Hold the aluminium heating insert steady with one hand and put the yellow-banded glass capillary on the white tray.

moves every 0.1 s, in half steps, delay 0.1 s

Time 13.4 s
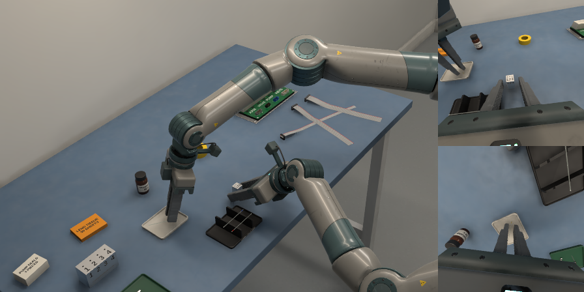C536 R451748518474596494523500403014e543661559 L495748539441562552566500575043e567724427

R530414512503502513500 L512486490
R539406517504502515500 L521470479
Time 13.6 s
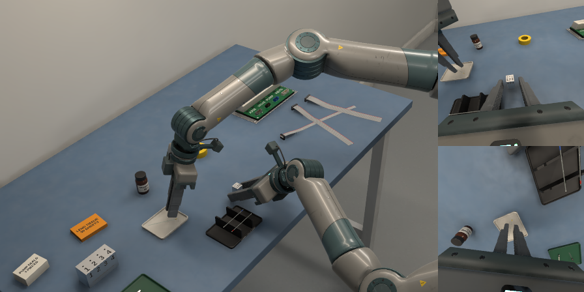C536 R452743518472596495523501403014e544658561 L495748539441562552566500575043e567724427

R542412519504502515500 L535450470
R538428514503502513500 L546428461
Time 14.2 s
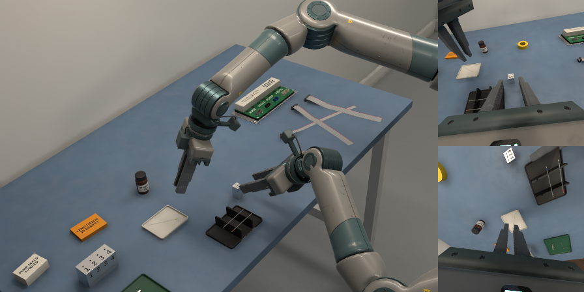C536 R459727522463593497521505402014e551644572 L504733531441561552566500575043e565721419

L527452478
L519468485
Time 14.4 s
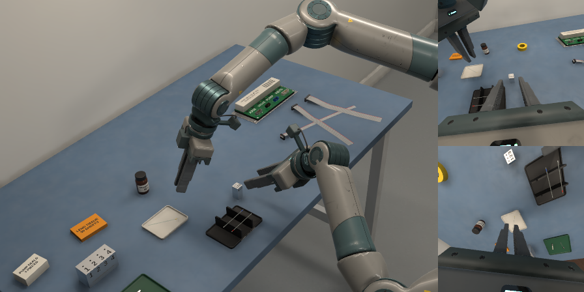C536 R459727522464593497521505402014e551644573 L507728528441561552566500575043e564719417

R504496497
hold
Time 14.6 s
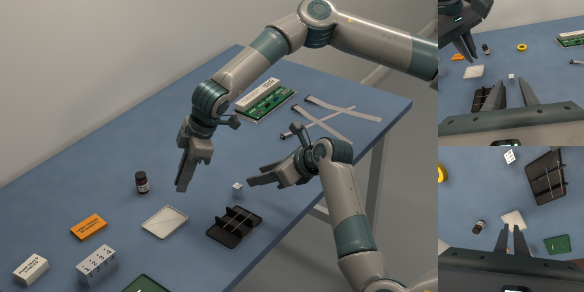C536 R459727522464593497521505402014e551644573 L508726527441561552566500575043e563718416

hold
hold
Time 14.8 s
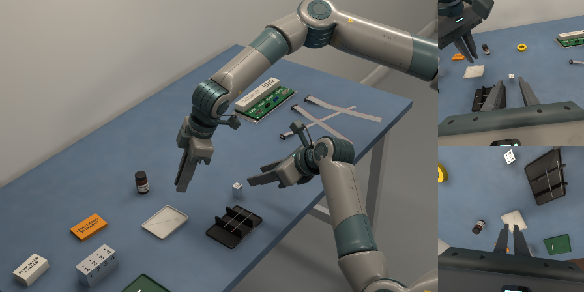C536 R459727522464593497521505402014e551644573 L508725527441562552566500575043e563718416

hold
hold
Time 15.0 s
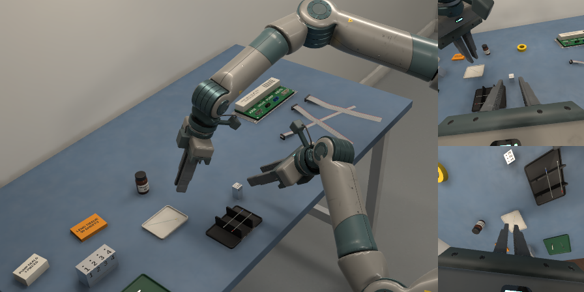C536 R459727522464593497521505402014e551643573 L508725527441562552566500575043e563717416

hold
hold
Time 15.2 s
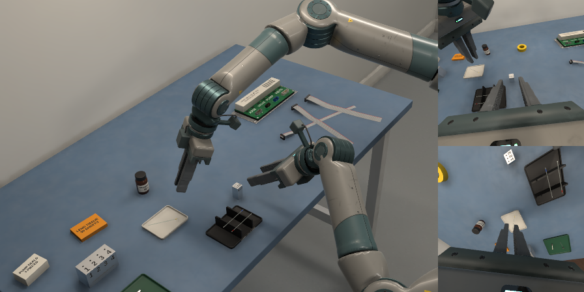C536 R459727522464593497521505402014e551643573 L508725527441562552566500575043e563717416

hold
hold
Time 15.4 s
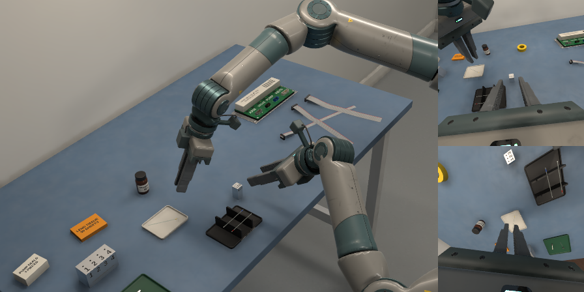C536 R459727522464593497521505402014e551643573 L508725527441562552566500575043e563717416

done
